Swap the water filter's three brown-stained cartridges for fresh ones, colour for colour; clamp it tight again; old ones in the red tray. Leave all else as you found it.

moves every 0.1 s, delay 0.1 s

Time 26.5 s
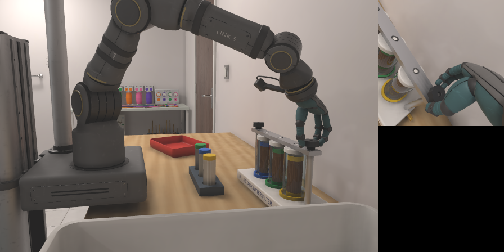C509 R567533417499600500593501536037t512513605i520562605m505563606e473463418

R501499499500558499500t500501500i500502500
R501499500500557499500
R502498500500557499500
R502498499499558500500
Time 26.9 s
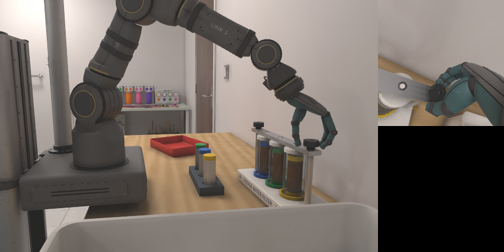C509 R567534416499600502594501466038t512514605i520564605m505564606e472456436

R502497498498560500500
R501498498497561500500
R501498499497561500500
R500499499498561501500
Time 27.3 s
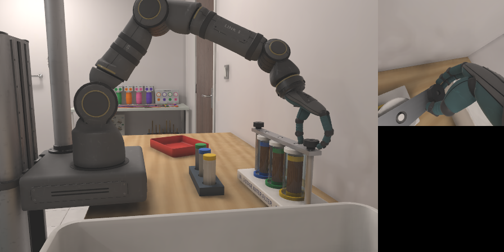C509 R568533416500600502549501413037t512514605i520564605m505564606e478459451

R500500500498561501500
R500500500499559501500
R499501501499544501500
hold
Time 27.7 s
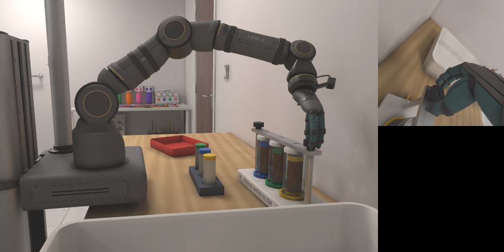C509 R568533416501600500478500402037t512514605i520564605m505564606e492473456

R499500500500508501500
hold
R500500500
Rt500502500i500499500m500498500
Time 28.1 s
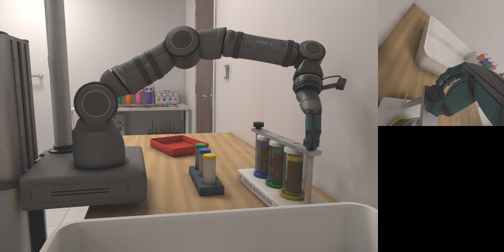C509 R567533416500600500466500406037t512514605i520564605m505564606e497479454

R500500500500499500500t500505500i500493500m500494500
R500499500500498500500t500506500i500491500
R500499499500496500500t500505500i500496500m500494500
R500499499500495500500t500502500i499500500m500499500
R500499500500489500500t501508498i499497499m500497498
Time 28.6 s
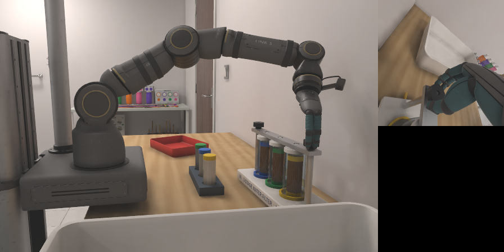C509 R567533416500600500468500405030t513517605i520559605m505559606e496479455

R500500500500482500500t501514497i499494499m500495498
R500499499500467500500t500512497i500495499
R501499499500454499500t500510498
R500499499500444500500
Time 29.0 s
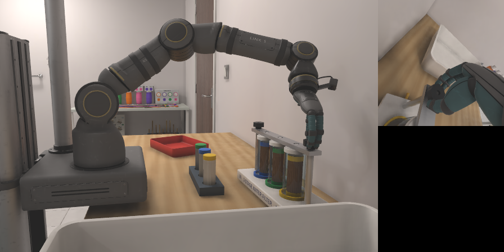C509 R567533416500600500488500401028t513518605i520559605m505559605e492473456

R500499500500441500500t500511498
R500499500501440500500t500512497
R500499501501440500500i499495499
R500500501501441500500t500513497i499494499m500494498
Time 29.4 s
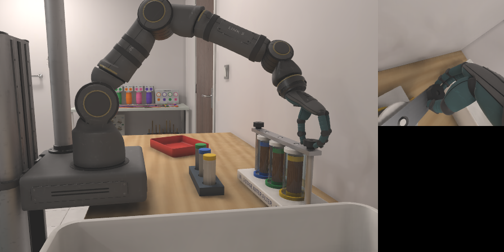C509 R567533416499600500554500416028t513518604i520559605m505559605e479460452

R501500501500443499500t500514496i499492498m500493497
R501500500500444499500t500513497
R500499500501445500500
R501499500501444500500
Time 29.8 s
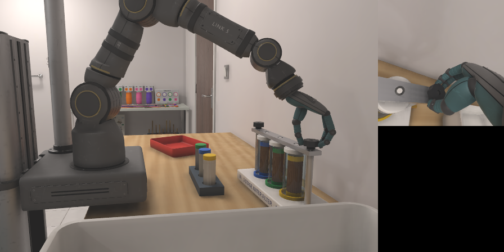C509 R567533416499600499596501470027t512520604i520559605m505560605e472456439

R501498501502442500500
R500498501502440499500e511528447
R500498501502439499500
R500498501502439499500t501509498i500495499m500495499
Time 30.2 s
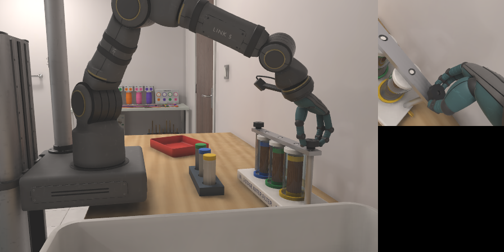C509 R567533416499600499592502538028t512519604i520559605m505559605e473461421

R500498501501439500500t502510498
R499499501501449500500t502513497m500494499
R499499501500468500500t502515497i499494499
Rm500493498
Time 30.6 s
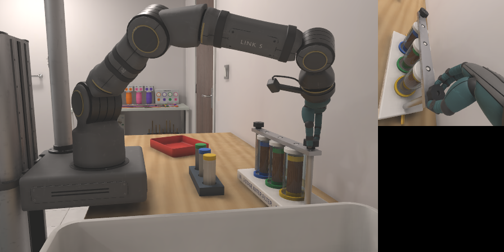C509 R568533416500600500545500589028t512518604i520558605m505559605e483477411

hold
hold
R499499501500502500500t501512497i499495499m500495498
R499499501500506500500t500505499i500498499m500498499
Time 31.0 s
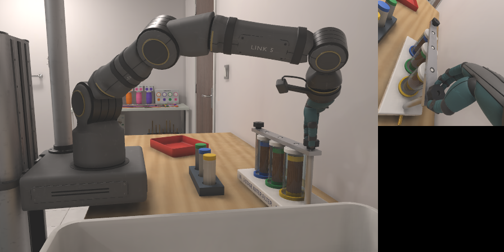C509 R567533416500600500533500594028t512518604i520558605m505559605e486480411

R499499501500514500500t500499500i500501500m500501500
R500499501500523501500m500501500
R500499501500537501500t501499500i500502500m500502500
R501499500500550500500t501498500i500503500m500502500
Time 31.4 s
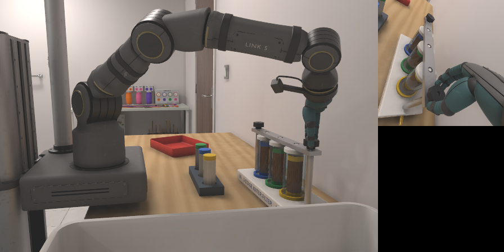C509 R567533416500600500546500589031t511516605i520559605m506560605e483476411

R500500500500558500500t501497500i500504500m500503500
R500500499499560500500m500503500
R500500499499560500500t501499500
R500500499499560500500t501501500
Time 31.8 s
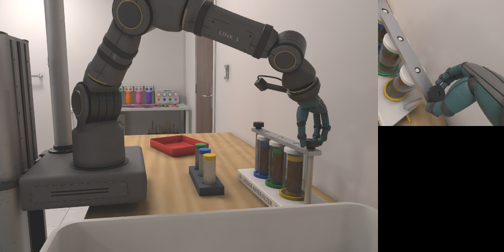C509 R567533416499600500590501544037t512514605i520563605m506563605e473463419

R501499500500559499500
R501498500500557499500
R502498500499557499500
R501497499499558500500
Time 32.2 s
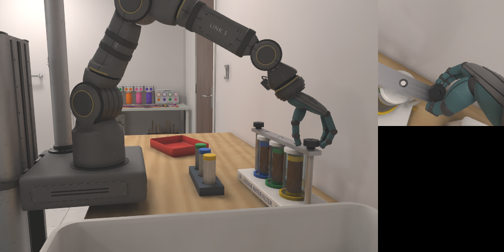C509 R567534416499600501597501474037t513514605i520564605m506564605e472456437

R502497498498560500500
R501497498498561500500
R501499498497561500500
R501499499498561501500
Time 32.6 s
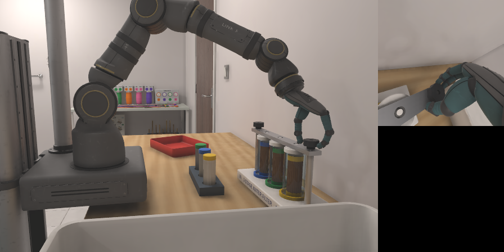C509 R567533416500600502557502418037t513514605i520564605m506564605e478459451

R500500500498561501500
R500500501499559501500
R499501501499544501500
hold
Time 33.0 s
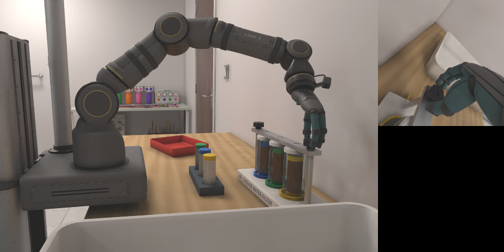C509 R567533416500600500486500401037t513514605i520564605m506564605e492473456

R499500500500508500500
hold
hold
R500500500500499500500t500502500i500499500m500498500
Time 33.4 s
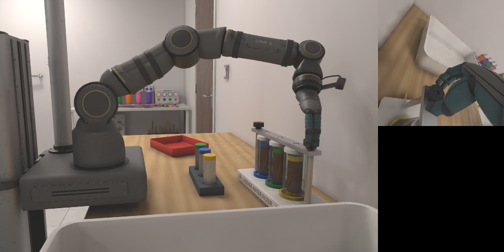C509 R567533416500600500466500406037t513514605i520564605m506564605e496479455

R500500500500497500500t500505500i500495500m500494500
R500499500500496500500t500505500
R500499499500494500500t500505500i500495500m500494500
R500499499500488500500t500502499i500499500m500498499
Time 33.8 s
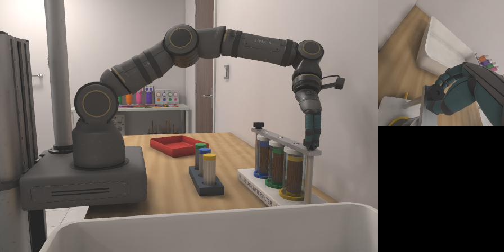C509 R567533416500600500468500405030t513517605i520560605m506560606e496478455

R500499499500479500500t500508498i500497499m500497498
R501499500500465500500t501515497i499495499m500495498
R500499499500452500500t501516497i499494499m500493498
R500499500500443500500i499494499
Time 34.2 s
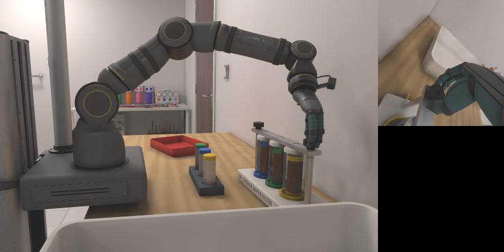C509 R567533416500600500490500400028t513518604i520559605m505559605e491472456

R500499500500440500500t501516496m500492497
R501500500500439500500i499493498
R501500500500440500500t500515496
R501500501501441500500
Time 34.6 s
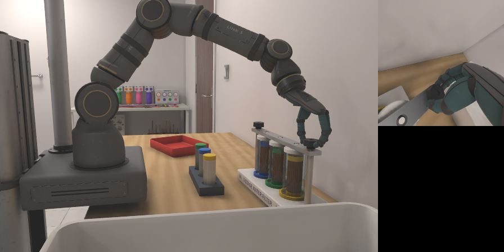C509 R567533416499600500557500418027t514519604i520559605m506559605e478459452

R500500501500443500500
R500500500500445499500
R500500500500445499500
R501499501501444500500
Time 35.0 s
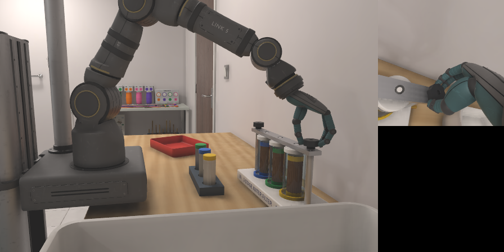C509 R567533416499600500596501474027t513520604i520560605m506559605e472456438

R501499501501441500500e506522446
R501499501502439500500
R500498501502439499500
R500498501501439499500
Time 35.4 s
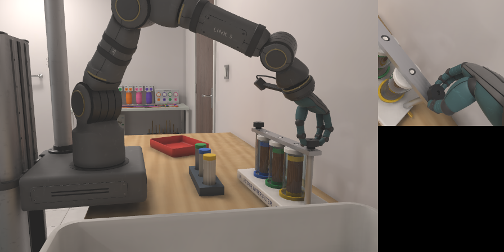C509 R568533416499600499591501541027t512519604i520559605m506559605e473462420

R500499501500439499500
R499499501500452500500
R499499501500472500500
hold
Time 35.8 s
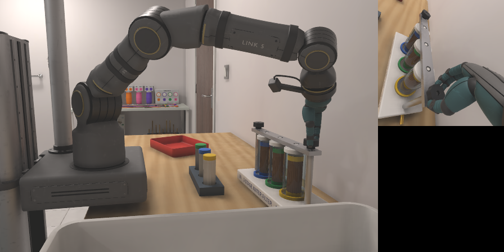C509 R568533416500600500542500591028t513519604i520559605m506559605e484477411

hold
hold
R499499501500502500500t501511498i500496499m500495499
R500499501500505500500t500503500i500499500m500498500
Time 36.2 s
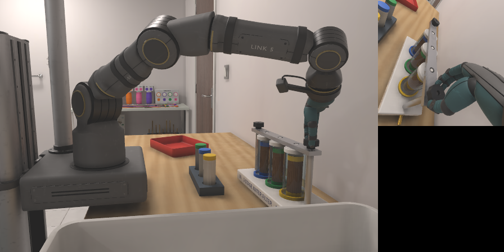C509 R568533416500600500534500594028t512519604i520559605m506559605e486480411

R500499501500514500500t500499500i500501500m500501500
R500499501500523501500t500499500i500502500
R500499501500538501500t501499500i500502500m500502500
R500500500500549500500t501498500i500503500m500503500
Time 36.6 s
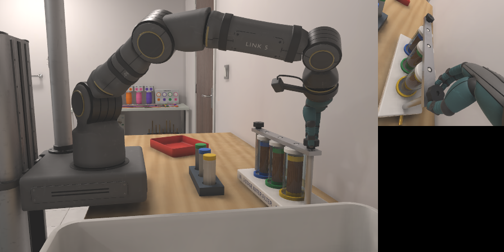C509 R568533416500600500546500589031t512516605i520560605m506560605e483476411

R500500500500557500500
R499500499499560500500
R500500499499561500500m500502500
R500500499499560500500i500501500
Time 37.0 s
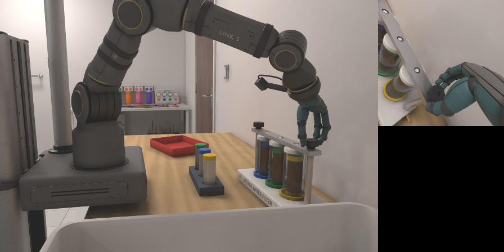C509 R567533416499600500590501544036t512514605i520563605m506563605e473463419

R501499500500558499500
R501498500500557499500
R501498500499557499500
R501498499499559500500
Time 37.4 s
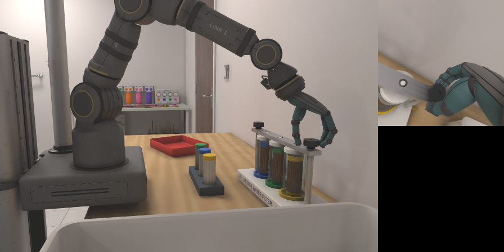C509 R567533416499600501597501475037t512514605i520563605m506564605e471456437

R502497499498560500500
R502497498498561500500
R501498499497561500500
R500499499498561501500
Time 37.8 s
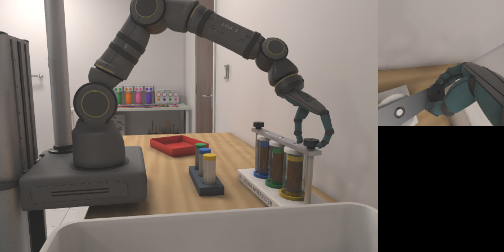C509 R567533416500600502557502418037t512514605i520564605m506564605e478459451

R500500500498561501500
R500500500499559501500
R500501501499544501500
hold
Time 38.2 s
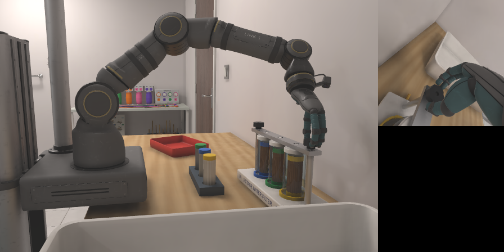C509 R567532415500600500486500401037t512514605i520564605m506564605e492473456

hold
R499500500500501500500
hold
hold
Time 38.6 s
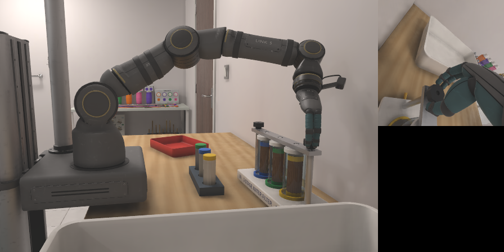C509 R567533416500600500466500406037t512514605i520564605m506564605e497479455

R500499499
hold
hold
R500498498
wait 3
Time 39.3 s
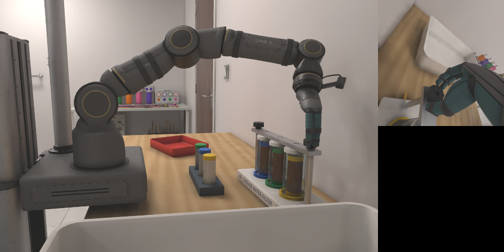C509 R567532416500600500466500406037t512514605i520564605m506564605e496479454

R500500500500499500500t500502500i500499500m500498500
R500500500500498500500t500506500i500496500m500495500
R500500499500497500500m500495500
R501500499500494500500t501500500i500496500m500495500
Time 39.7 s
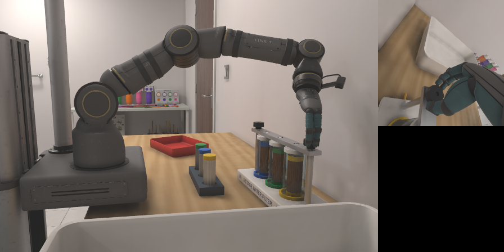C509 R567532416500600500468500405032t513516605i520561605m506561605e496479455

R500499499500488500500t500499500i500496501m500495500
R500499499500479500500m500499500
R501499499500465500500t500503500i500501500m500499500
R501500500500452500500t500509499i500498499m500497499
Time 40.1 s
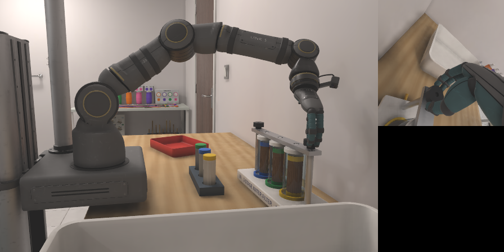C509 R567532415500600500484500401031t513514605i520558606m506558606e493475456

R501500500500443500500t500515497i499495498m500494498
R500500500500440500500t500517496i499494498m500493497
R500500500500439500500m499492497
R500499500501440500500t499516496i499493499m499491497
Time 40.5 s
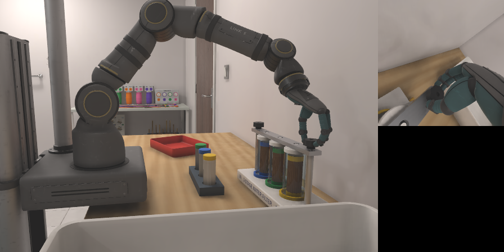C509 R568532416499600500549500413027t514517605i520557605m506557605e481462454

R500500500501442500500
R500500500501443500500
R500500500500444499500
R500500499500443499500
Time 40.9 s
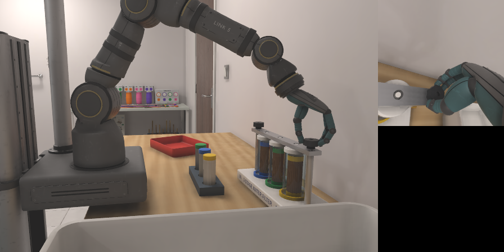C509 R568532416499600500594501466027t514518604i520558605m505558605e473456442

R500499500501442499500
R501499500502441500500e506522445
R501498500502440500500
R500498500502439500500
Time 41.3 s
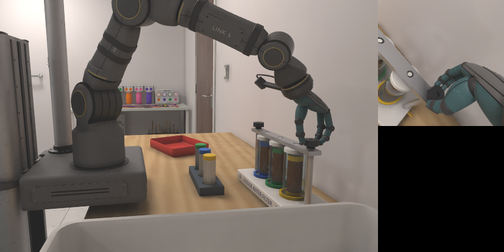C509 R568532416499600498594501534027t514518604i520557605m505557605e472459425

R500498500502439500500
R500499499502439500500t498516496
R500499499502454500500
R500499499501474500500
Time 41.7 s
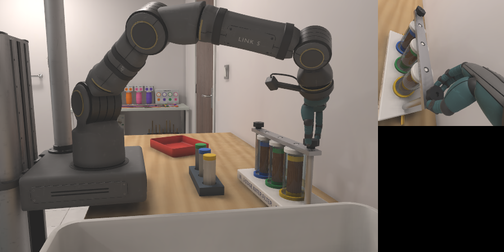C509 R568532417500600499547501588027t514517604i520556605m505557605e481473412

R500499499
hold
hold
R500499499501502501500t498511498i500496499m500495498
R501499499501505500500t499503500i500499500m500499500
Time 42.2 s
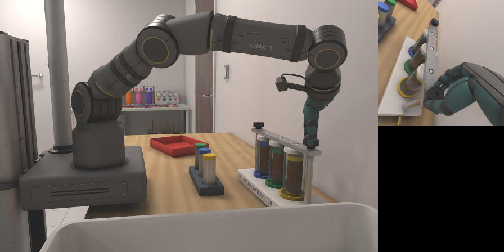C509 R567532417500600500534500594027t514517604i520556605m505557605e486480412

R501499499500513500500t500499500i500501500m500501500
R501500499500523500500t500499500i500502500m500501500
R501500499500537501500t500498500i500502500m500502500
R501500500500549500500t500498500i499502500m500503500
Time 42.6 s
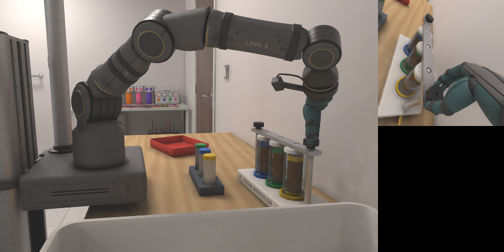C509 R568532416500600500546500589031t514515605i520558606m505558606e483476412

R500500500500557500500t500496500i499504500m500504500
R499500499500560500500t500497500i500503500
R500501499500561500500t500500499i500504500m500503500
R500501499500560500500t500502500
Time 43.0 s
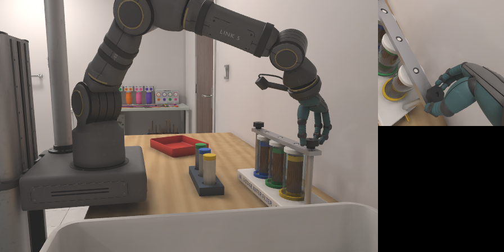C509 R568532416499600500590501544038t513512605i519562606m505562606e473462419

R501500499500559499500i500501500
R501499499499557499500t499502500m501501500
R501498500499557499500
R501498500499558500500
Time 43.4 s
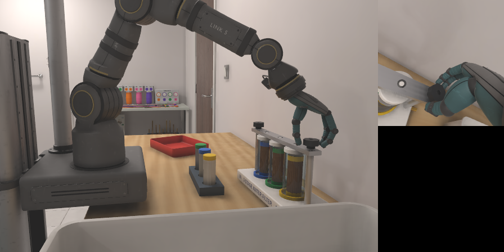C509 R568533416499600501597501474038t513513605i520564606m505564606e472456437

R501498499498560500500
R501499498498561500500
R501499499497561500500
R500499500498561501500
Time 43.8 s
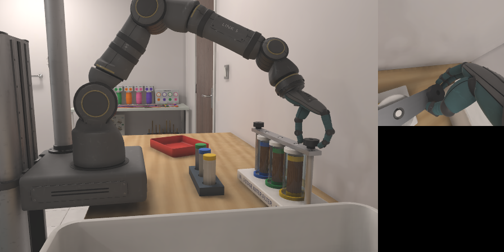C509 R567533416500600502556502417037t513514604i520564606m506564606e478459451

R500500500498561501500
R500501501499559501500
R499502501499543501500
R499501501500523501500
